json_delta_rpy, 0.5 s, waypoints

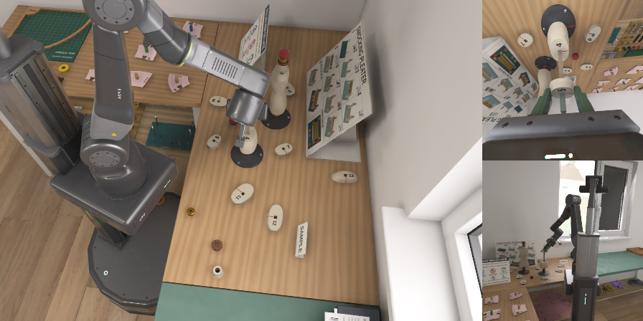R 317 320 244, -24 60 -76, -93 -37 0, 45. Base. Camera 634 -337 1096, -25 48 -84, 88 47 1

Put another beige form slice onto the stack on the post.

{"arm": {"position": {"x": 0.6, "y": -0.6, "z": -91.4}, "rotation": {"roll": -0.2, "pitch": 0.0, "yaw": 0.0}, "grip": 0.31}, "base": {"forward": 0.0, "left": -0.1, "turn_left": 0.0}}
